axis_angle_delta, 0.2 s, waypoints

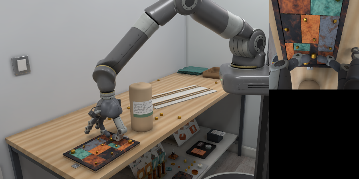R 612 297 25, 0 0 -100, 89 -45 0, 19, tips 0 -23 158, 30 119 161, 0 20 159, -30 119 162. Base. Camera 268 1203 510, 24 -93 -28, -97 -23 -5

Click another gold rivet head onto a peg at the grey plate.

position: 0.1 -0.1 1.3; gripper: 2.0; thumb: 0.0 0.0 0.0; index: 0.0 0.5 -0.4; middle: 0.0 0.0 0.0; ring: 0.0 0.4 -0.4
base: 0.0 0.0 0.0
